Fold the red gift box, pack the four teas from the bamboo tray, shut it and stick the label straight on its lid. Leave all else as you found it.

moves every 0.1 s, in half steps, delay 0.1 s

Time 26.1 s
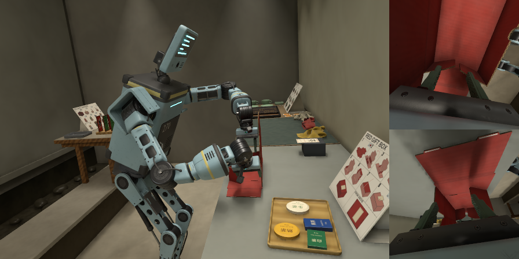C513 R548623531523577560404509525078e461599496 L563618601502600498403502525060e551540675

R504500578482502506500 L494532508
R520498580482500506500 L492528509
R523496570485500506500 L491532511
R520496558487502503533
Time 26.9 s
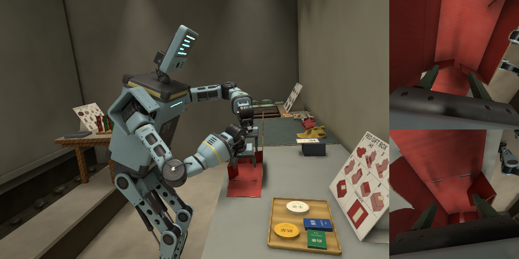C513 R549622556519588544404508526091e472600505 L563618601501600499403501525070e551540674

R488488457501488493460
R480478417500476487460
R476478399499466482460
R477482401499456476460 L494530513
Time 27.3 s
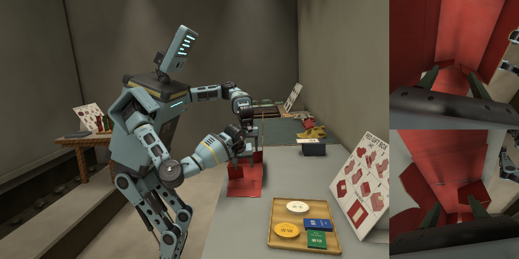C513 R547619547520587545402514516058e468598500 L563618601501600499403501525070e551540674

R477486407497442469460 L496526527
R478490410496432463471 L502520542502500501504
R478494413497428462500 L502522545496500502500
R476500411496430461500 L501526540492502504503
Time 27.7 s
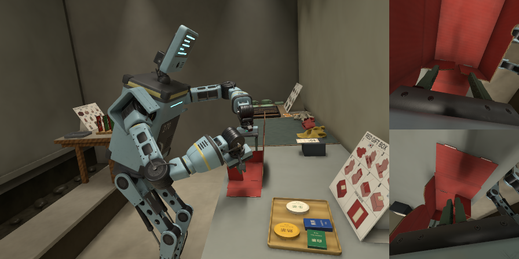C513 R541616526519583552410535476000e458593489 L564617604500600499403500525073e551539678

R476518411489438453500 L499526530489502504500
R477542417483446448500 L499526520489500504500
R482570439485460455500 L497524510493500502500
R492584462490476468500
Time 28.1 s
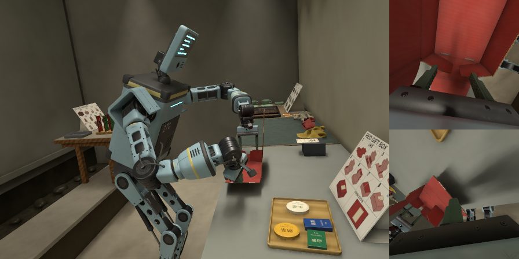C513 R536620507521581555448557437000e449590483 L565618611498600490403500525076e550541688

R498562483494488485500
R501528496
R500510500
hold
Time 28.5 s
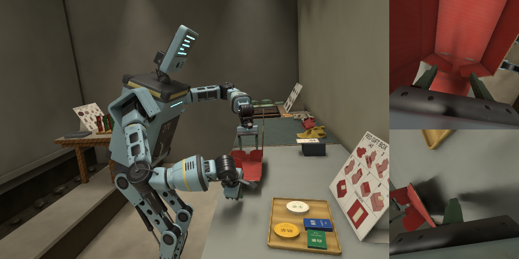C513 R535632502527580554464560429000e445593485 L565618611498599489403501525076e550541689

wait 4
R503502500
hold
hold
hold
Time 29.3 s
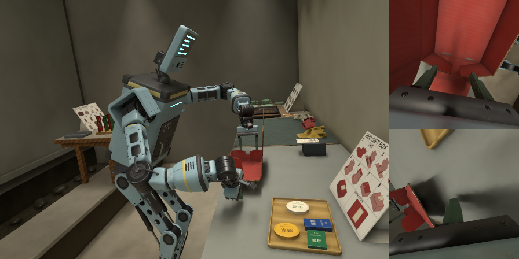C513 R535632502527580554464560429000e445593485 L565618611498599489403501525076e550541689

R512458517501504506540 L493516484511500499493
R522420536506510515540 L488516467521500496496e512490425
R530424555512526536540 L486522460517500498500
R533450568517542555540 L485530467
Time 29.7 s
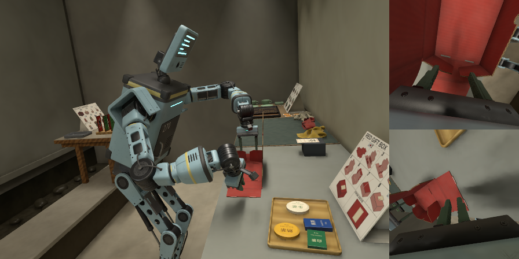C513 R538621507523580555454559433022e448591484 L564617606501600498403501525071e551539682

R539476557519556556540 L487534482
R544498538519566549535 L491534495502500501500
R545514526520572545500
R549518522519572544500
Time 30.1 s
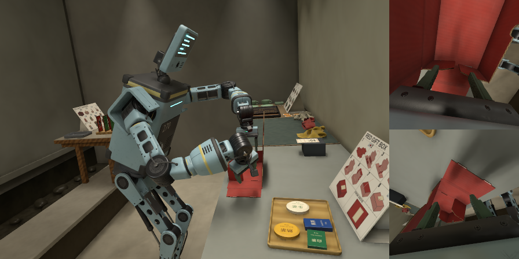C513 R546617519516580558412539471079e462591489 L563617602501600499403501525071e551539676

R549518522516572544500
R546520519517566542500
R528522510520540524500
R513522506520512504500
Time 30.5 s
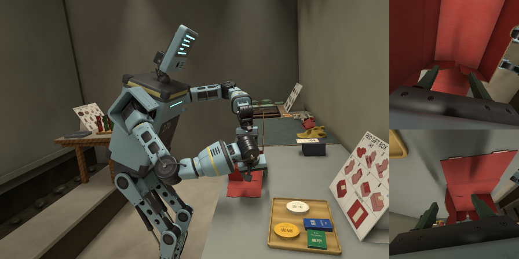C513 R556621523521578559403510522079e469593495 L563617602501600499403501525071e551539675

R512514533
R512506564
R474500561493500502500e476516498
R433498541485502503500
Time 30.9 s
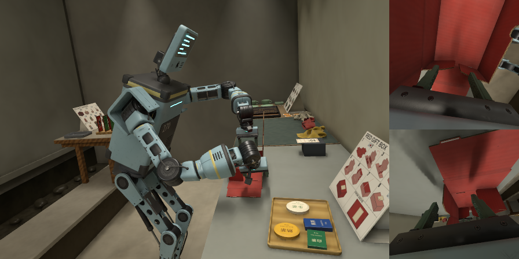C513 R557624532523573564403509524079e470596499 L563617602501600499403501525071e551539675

R440498542482502503500
R471498559482500506479
R499498574482500506500
R518498579483502505500
